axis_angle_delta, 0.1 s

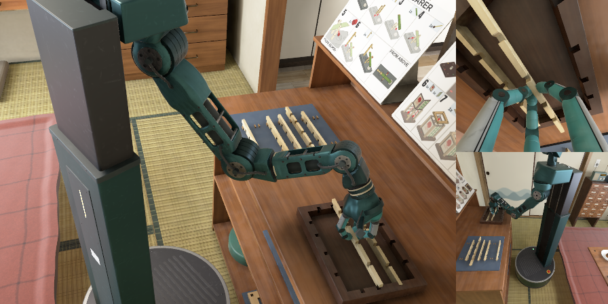R 338 -472 815, 10 0 -100, -4 100 -1, 3, tips 0 -6 151, 14 8 152, -6 3 152. Base. Camera -449 -806 1724, 53 56 -64, 75 -66 4

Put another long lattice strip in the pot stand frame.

position: 0.0 0.0 -0.5; rotation: -0.96 0.29 0.00 1.1; gripper: 2.4; thumb: 0.0 2.1 -1.4; index: -3.0 -1.7 -2.2; middle: 2.8 -1.6 -2.4
base: 0.0 0.0 0.0
